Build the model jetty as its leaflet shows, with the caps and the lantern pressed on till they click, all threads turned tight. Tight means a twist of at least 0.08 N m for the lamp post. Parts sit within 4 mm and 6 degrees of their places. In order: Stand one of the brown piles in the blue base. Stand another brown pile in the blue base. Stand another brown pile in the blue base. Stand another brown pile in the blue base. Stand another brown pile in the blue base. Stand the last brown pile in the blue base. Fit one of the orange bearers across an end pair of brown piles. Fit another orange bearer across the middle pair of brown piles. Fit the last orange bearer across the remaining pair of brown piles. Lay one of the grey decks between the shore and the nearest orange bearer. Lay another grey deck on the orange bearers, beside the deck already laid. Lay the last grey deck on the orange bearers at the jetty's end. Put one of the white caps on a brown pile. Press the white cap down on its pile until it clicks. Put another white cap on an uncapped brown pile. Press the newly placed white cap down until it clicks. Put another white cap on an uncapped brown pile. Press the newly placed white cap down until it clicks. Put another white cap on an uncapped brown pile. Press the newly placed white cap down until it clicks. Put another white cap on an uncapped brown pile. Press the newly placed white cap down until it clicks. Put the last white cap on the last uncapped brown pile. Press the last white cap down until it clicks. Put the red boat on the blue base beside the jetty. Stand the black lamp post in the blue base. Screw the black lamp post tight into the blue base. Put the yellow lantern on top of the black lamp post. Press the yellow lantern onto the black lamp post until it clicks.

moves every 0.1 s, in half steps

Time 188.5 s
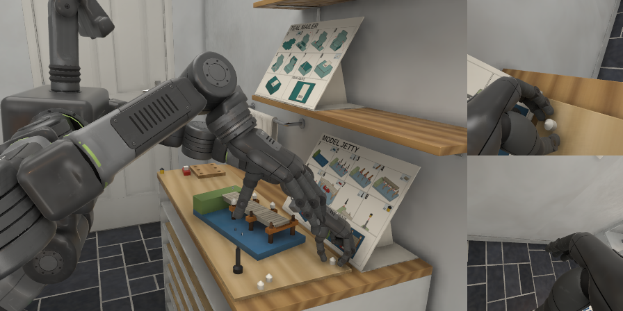C516 R517560378500600500597500477096t515488623i521606624m504606625r487607622l472604602e442539331 L564629463500600500406500534025t515474625i524434625m506434625r490460566l479461559e475562510

Lt500495500i500505500m500505500
Lt500494500i500505500m500505500
Lt500494500i500505500m500505500
Lt500493499i500505500m500505500
Lt500493499i500505500m500505500
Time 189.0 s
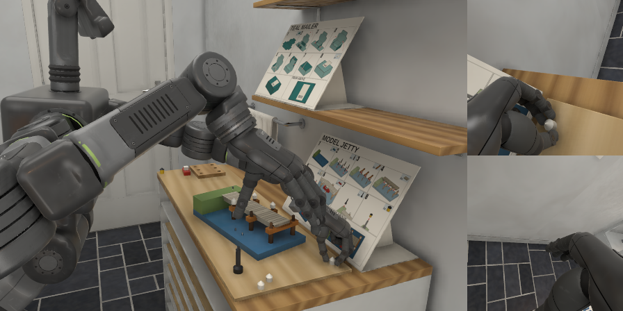C516 R517560378500600500597500477096t515488623i521606624m504606625r487607622l472604602e442539331 L564629463500600500406500534013t515468625i524440625m506440625r490460566l479461559e475562509

Lt500493499i500505500m500505500
L497494500t500498500i500501500m500501500
L496480502t501492497i499503498m500502498r500500499
L491464505500502500500t501486495i498505497m500505496r500500497l501499498
L474454520500512500500t502483494i498507497m500508496
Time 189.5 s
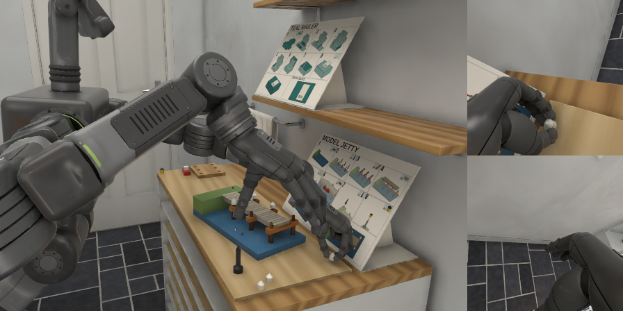C516 R517560378500600500597500477096t515488623i521606624m504606625r487607622l472604602e442539331 L563625463500600500406500535008t515465624i524442625m506442625r490460564l479461558e476560512

L453452534500522500500r500500497l501499497e502480611
L437450548500528500500t501485495i499508498r500500497
L421442555498536499500l500500498
L405438566500544500500r500500497l500500498
L394440574499550502500
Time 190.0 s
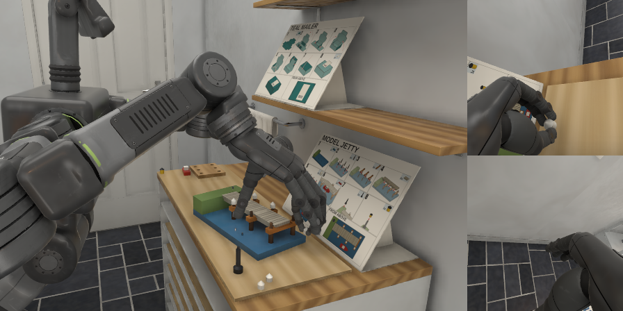C516 R517560378500600500597500477096t515488623i521606624m504606625r487607622l472604602e442539331 L546612476501600500420501560007t514465624i524443625m507442625r490460560l479460555e473555543

L390446579499554502500t503486495r500499497l500499498
L387458579499554502500
L386468581500556503500r500499498l500499498e433492602
L387480579500554503500e431496591
L398490572499550502500i498507497r500499498l500499498e435502574
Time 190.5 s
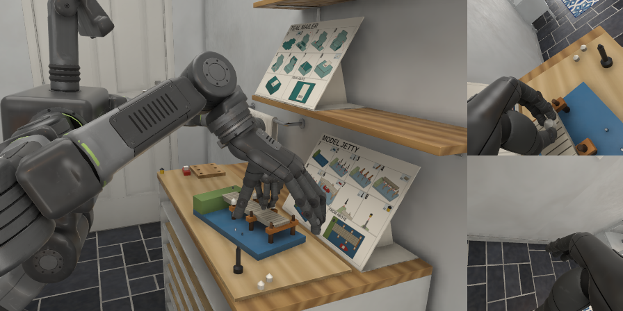C516 R517560378500600500597500477096t515488623i521606624m504606625r487607622l472604602e441539331 L519604495501600500454500589007t515465624i524443625m507442625r490459558l478459552e458552572

L430512547499534502500
L467526523499518502500
L489526507500506503500r500498499
hold
L499500502
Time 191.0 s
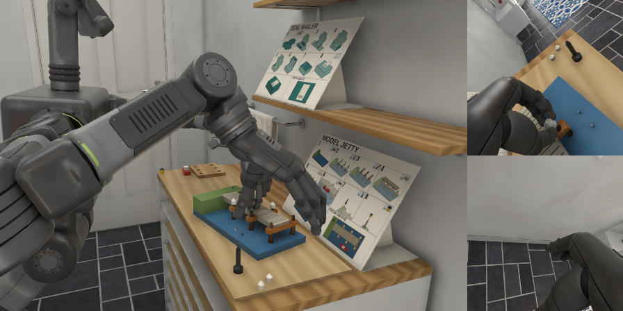C516 R517560378500600500597500476096t515488623i521606624m504606625r487607622l472604602e441539331 L512608499500600500465500594007t516465624i524443625m507443625r490457556l478458551e451555577

hold
hold
L500500503497500498500
L500502503495500496500
L500504503495500496500
L499504502
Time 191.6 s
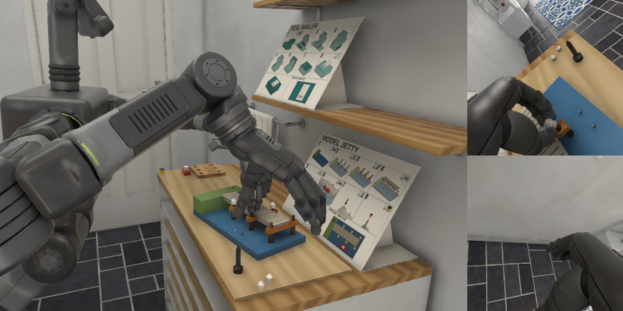C516 R517560378500600500597500477096t515488623i521606624m504606625r487607622l472604602e441539331 L513609499502600497465503594007t516465624i524443625m507443625r490457556l478458551e451556578

L499506502
L499510502
L499512502
L498510503
hold
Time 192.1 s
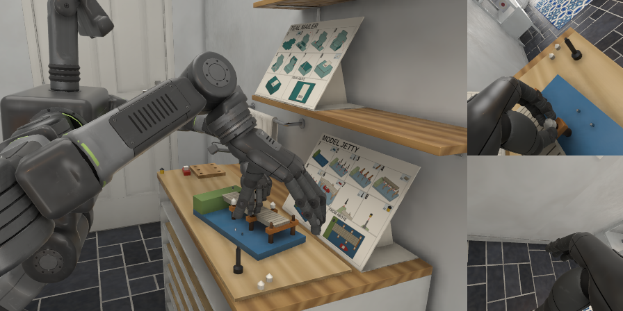C516 R517560378500600500597500477096t515488623i521606624m504606625r487607622l472604602e441539331 L513612499502600497465503594007t516465624i524443625m507443625r490457556l478458551e450557578

hold
L499500502
hold
hold
L497498500t501493498i499504498m499503498
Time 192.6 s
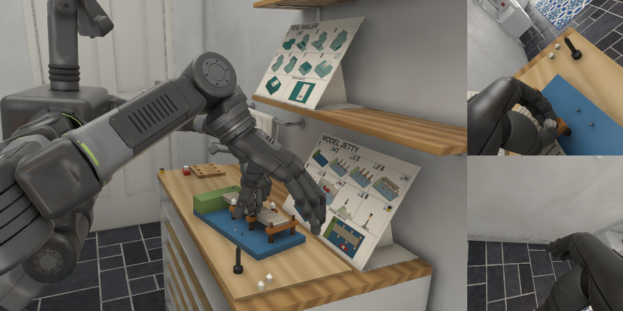C516 R517560378500600500597500477096t515488623i521606624m504606625r487607622l472604602e441539331 L513612499502600497465503594007t516465624i524443625m507443625r490457556l478458551e450557578

L497496500t500499500i500500501m500501500
Lt500501500i500499500m500499500
Lt500502500i500498500m501498500
Lt500502500m500497500
L499494502t500502500i500497500m500497500
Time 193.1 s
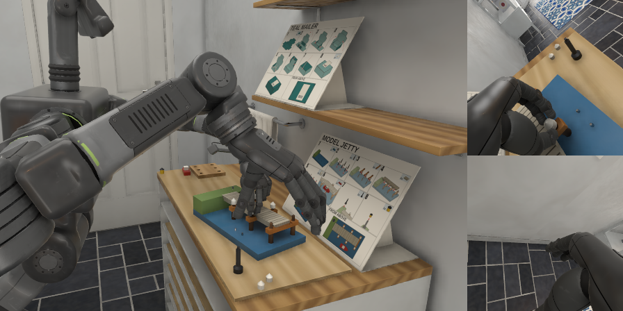C516 R517560378500600500597500477096t515488623i521606624m504606625r487607622l472604602e441539331 L513611499502600497465503594012t516467624i524440625m507440625r490457556l478458551e450557578

L499472502t500508500i500491500m500490500r500502504l501502502
L500452500t500514500i500486500m500486500r500501503l501503503
L504458488502500501500i499487500m500487500r500502507l501502505
L507480475503500502500r500500504
L510498465505500504500r500501503
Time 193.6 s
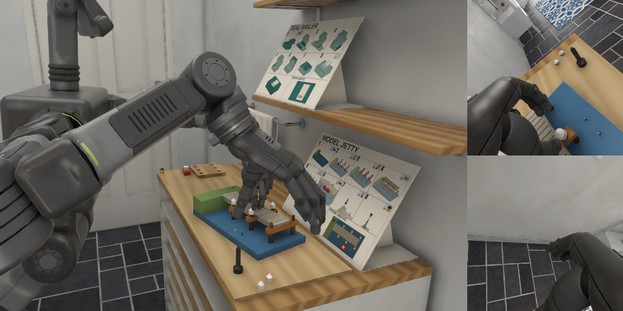C516 R517560378500600500597500477096t515488623i521606624m504606625r487607622l472604602e441539331 L514605496501600499465501594041t515481624i523425625m507425625r490459562l479461556e453554576

L511502466r500500502l500500502
L507506478503500500500
L501510493r500500502l500500502e508496493
L496518502r500500502l500500502
L498526503
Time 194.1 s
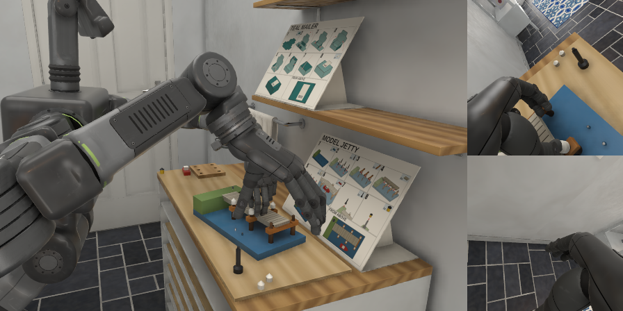C516 R517560378500600500597500477096t515488623i521606624m504606625r487607622l472604602e442539331 L515607492500600500465500594042t515481624i523425625m507425625r490459565l478461559e457554572

L498528503r500501501
L496536502t500501501r500501501
Lt500501501
L496532505
L498518506
